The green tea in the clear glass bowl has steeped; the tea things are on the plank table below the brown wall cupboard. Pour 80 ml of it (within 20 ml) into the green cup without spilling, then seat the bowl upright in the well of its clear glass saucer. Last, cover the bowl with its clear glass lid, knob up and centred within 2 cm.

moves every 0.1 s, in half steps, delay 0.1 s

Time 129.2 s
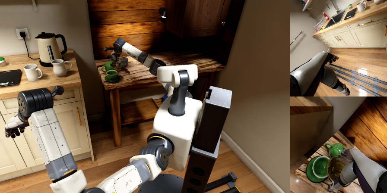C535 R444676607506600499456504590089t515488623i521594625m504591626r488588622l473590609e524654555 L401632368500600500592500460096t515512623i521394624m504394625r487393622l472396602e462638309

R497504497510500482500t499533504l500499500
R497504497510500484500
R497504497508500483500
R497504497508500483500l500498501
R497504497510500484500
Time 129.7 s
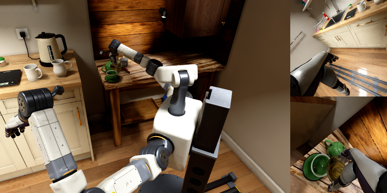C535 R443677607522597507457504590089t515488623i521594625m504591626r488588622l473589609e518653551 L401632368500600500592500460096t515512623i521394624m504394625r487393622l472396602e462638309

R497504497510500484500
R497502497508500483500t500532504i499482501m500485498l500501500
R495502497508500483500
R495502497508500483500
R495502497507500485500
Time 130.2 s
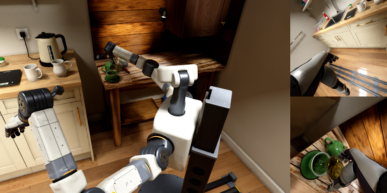C535 R443678607536592514457503590089t516488623i521594625m504590626r488588622l472589609e511652548 L401632368500600500592500460096t515512623i521394624m504394625r487393622l472396602e462638309

R498500498507500487500
R498500498506500491500
R500500500503500495500
hold
hold
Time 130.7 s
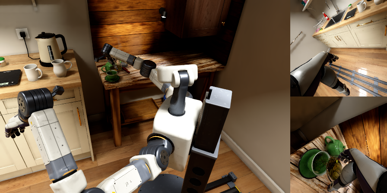C535 R442679607544588518457502590089t516488623i521594625m504590626r488588622l472589609e507652545 L401632368500600500592500460096t515512623i521394624m504394625r487393622l472396602e462638309

R500498500497500503500t498532504l501500500
R502496500496500509500
R504494501492500517500
R504492501488500524500
R504490501485500529500e539496525
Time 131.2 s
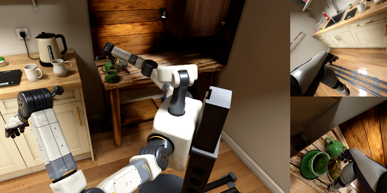C535 R442678607536592514457503590089t515488623i521594625m504590626r488588622l473589609e510652546 L401632368500600500592500460096t515512623i521394624m504394625r487393622l472396602e462638309

R504488501482500533500
R504486501482500533500
R504488501482500535500
R504492501483500531500
R502494502486500528500
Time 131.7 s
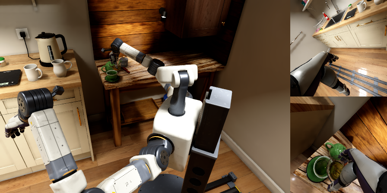C535 R442676606507600499456504590089t515488623i521594625m504590626r488588622l473589609e521653553 L401632368500600500592500460096t515512623i521394624m504394625r487393622l472396602e462638309

R500494500489500520500
R500496500493500515500
hold
hold
hold
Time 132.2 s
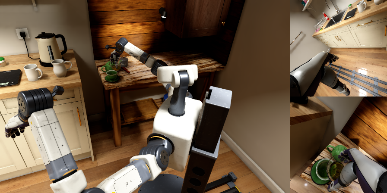C535 R442675606493599492455504589089t515488623i521594625m504590626r487588622l473589609e527656556 L401632368500600500592500460096t515512623i521394624m504394625r487393622l472396602e462638309

R508498502
R517498506
R530498511
R540498515
R552498522i499481501l500498501
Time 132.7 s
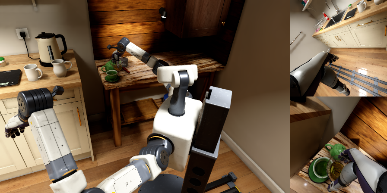C535 R446675608493599492456504589089t515488623i521594625m504590626r487588622l473589609e530656557 L401632368500600500592500460096t515512623i521394624m504394625r487393622l472396602e462638309

R562496526500500502500
R575498529500502502500
R583500533500504500500
R590502537500508498500
R591502535498512500500e564504506
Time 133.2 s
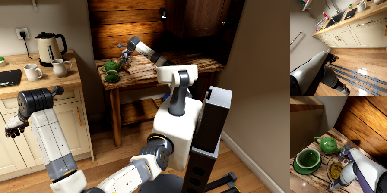C535 R465675616492599493457504590089t515488623i521594625m504590626r487588622l473588610e545659560 L401632368500600500592500460096t515512623i521394624m504394625r487393622l472396602e462638309

R591506535498514500500e567500503
R592508537500516500500e566504500
R594510538500520500500
R596512538500522500500
R594512538500520500500
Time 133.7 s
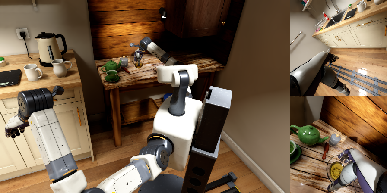C535 R489677625491599493472504596089t515488623i521594625m504590626r487588622l473588610e562660561 L401632368500600500592500460096t515512623i521394624m504394625r487393622l472396602e462638309

R594512538500520500500
R592512537500520500500
R592512537500520498500
R589514534500518498500
R579514530500516500500
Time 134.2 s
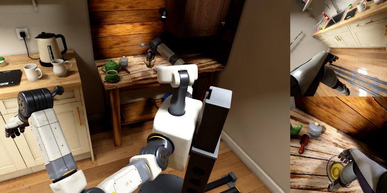C535 R514681635490599495490504599089t515488623i521594625m504590626r487588622l473588610e575663559 L401632368500600500592500460096t515512623i521394624m504394625r487393622l472396602e462638309

R570514528500512500500t498532504l502499500
R556514523500508500500
R543514518
R532512513
R521508507
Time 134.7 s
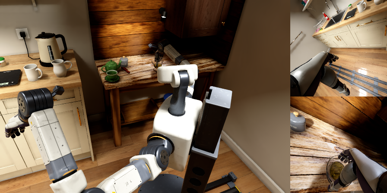C535 R529685642490599495497504600089t515488623i521594625m504590626r487588622l474588609e583664557 L401632368500600500592500460096t515512623i521394624m504394625r487393622l472396602e462638309

R511504505
hold
Rl499499500
R500498498
hold
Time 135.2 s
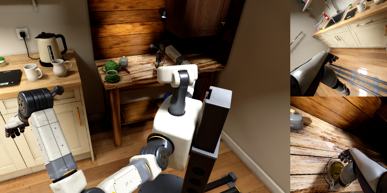C535 R531686643490599496497504600089t515488623i521594625m504590626r487588622l473587609e584664557 L401632368500600500592500460096t515512623i521394624m504394625r487393622l472396602e462638309

hold
hold
R500504502500500498500
R500512502503500497500t500532504l500499500
R500520502503500495500
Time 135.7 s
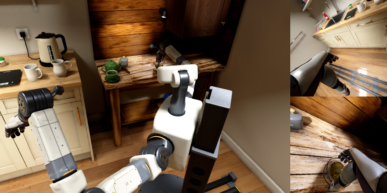C535 R531687643490599496497504600089t514489623i521594625m504590626r487588622l473587609e584664557 L401632368500600500592500460096t515512623i521394624m504394625r487393622l472396602e462638309

R502524502503500495500
R499522504
R498518502500500498500
R492512500
R488504499
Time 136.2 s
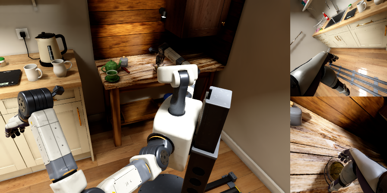C535 R531692644494600498497502600089t514488623i521594625m504590626r487588622l473586609e585664556 L401632368500600500592500460096t515512623i521394624m504394625r487393622l472396602e462638309

R490500498502500502500
R494500499501500506500
R502500498499500512500
R508500500500500518500
R514500501499500522500
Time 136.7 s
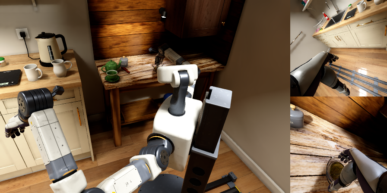C535 R529693643487599498497502600089t514488623i521594625m504590626r487588622l473586609e586664556 L401632368500600500592500460096t515512623i521394624m504394625r487393622l472396602e462638309

R514500501499500524500t501532505
R512502501500500518500
R508504500499500512500
R504504499
hold
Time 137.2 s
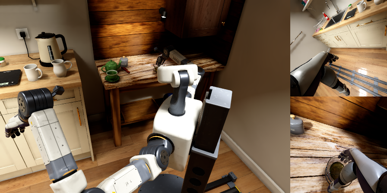C535 R532694644472596497497502600090t515487623i521593625m504590626r487588622l473586609e593664553 L401632368500600500592500460096t515512623i521394624m504394625r487393622l472396602e462638309

hold
R500502500t500523505i500487501m500490499r500498500
Rt500506502i500496501m500497500r500499500
Rt500499499i500501500m500501500r500501500l500501500
Rt500497498i500503500m500504500r500504500l500503500
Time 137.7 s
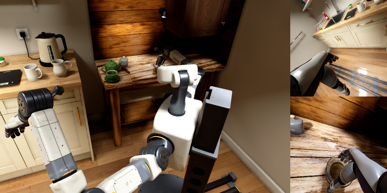C535 R532694643472596497497502600093t516485622i521594625m504591626r487588622l473586609e593664553 L401632368500600500592500460096t515512623i521394624m504394625r487393622l472396602e462638309

Rt499496497i500506500m500507500r500507500l500504500
Rt499489493i500521494m500520497r500521498l499521490
Rt496491494i499521492m500519496r500520497l500520489
Rt500497498i500512495r500517496
Rt501505502i500501499l500508494
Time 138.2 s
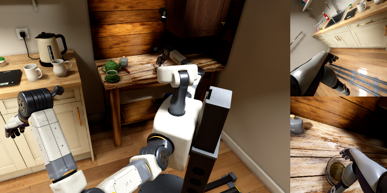C535 R532694643472596497497502600096t513475616i521615619m504610623r487609620l473604602e593664553 L401632368500600500592500460096t515512623i521394624m504394625r487393622l472396602e462638309

Rt499506504i500496502
Rt501504502l499505497
Rt500501501
Rt502500500l499503498
Rl499502498
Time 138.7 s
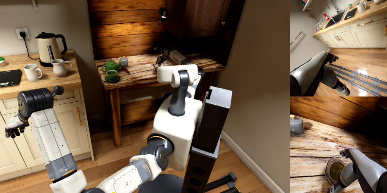C535 R532694643472596497497502600096t514481619i521613620m504613622r487614618l472609599e593664553 L401632368500600500592500460096t515512623i521394624m504394625r487393622l472396602e462638309

hold
hold
R500494500l499503498
R502488500t500502501i500499501m500499500r500497501l499500500
R506480499t500505502i500497501m500498500
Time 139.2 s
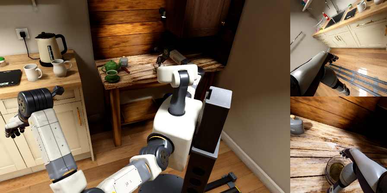C535 R532693643472596497497502600096t515481619i521613620m504613622r487614618l472609599e593664553 L401632368500600500592500460096t515512623i521394624m504394625r487393622l472396602e462638309

R512472503t500504502i500495503m500495503r500495503l500492505
R521468505500502498500t500511504i500489504m500489503r500489503l501494504
R531468509501504494500i500488504m500489503r500489502l501491505
R542470514500508490500t500508503i500488502m500489501r500489501l501493504
R553478518499510487500t500504501i500488500m500487500r500488500l500494503
